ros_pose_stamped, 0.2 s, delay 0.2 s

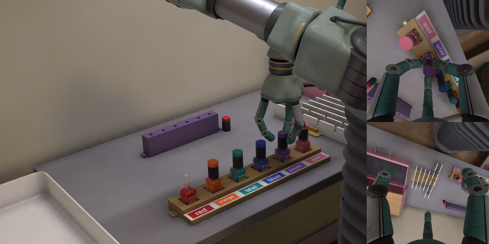R 433 -130 300, 0 0 -100, 0 100 0, 142, tips 0 -82 147, 71 41 147, -71 41 147. L 396 134 82, -1 0 -100, -99 -14 1, 33, tips 0 25 146, 21 -12 146, -21 -12 146. Base. Camera -531 749 616, 85 -34 -41, -40 -91 -6
right_pose: {position: {x: 0.4331, y: -0.1304, z: 0.2996}, orientation: {x: -0.001, y: -1.000, z: -0.001, w: 0.002}}
right_gripper: {position: 0.1421}
right_thumb: {thumb_x: 0.0000, thumb_y: -0.0818, thumb_z: 0.1467}
right_index: {index_x: 0.0707, index_y: 0.0408, index_z: 0.1467}
right_middle: {middle_x: -0.0707, middle_y: 0.0408, middle_z: 0.1467}
left_pose: {position: {x: 0.3957, y: 0.1340, z: 0.0816}, orientation: {x: 0.756, y: -0.654, z: -0.003, w: 0.002}}
left_gripper: {position: 0.0335}
left_thumb: {thumb_x: 0.0000, thumb_y: 0.0250, thumb_z: 0.1461}
left_index: {index_x: 0.0215, index_y: -0.0123, index_z: 0.1462}
left_middle: {middle_x: -0.0215, middle_y: -0.0119, middle_z: 0.1462}
base: {forward: 0.0000, left: 0.0000, turn_left: 0.000}

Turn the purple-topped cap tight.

right_pose: {position: {x: 0.4329, y: -0.1303, z: 0.2997}, orientation: {x: -0.001, y: -1.000, z: 0.000, w: 0.001}}
left_pose: {position: {x: 0.3962, y: 0.1341, z: 0.0811}, orientation: {x: 0.971, y: -0.240, z: -0.003, w: 0.002}}
left_gripper: {position: 0.0337}
left_thumb: {thumb_x: 0.0000, thumb_y: 0.0251, thumb_z: 0.1469}
left_index: {index_x: 0.0219, index_y: -0.0130, index_z: 0.1461}
left_middle: {middle_x: -0.0221, middle_y: -0.0122, middle_z: 0.1470}
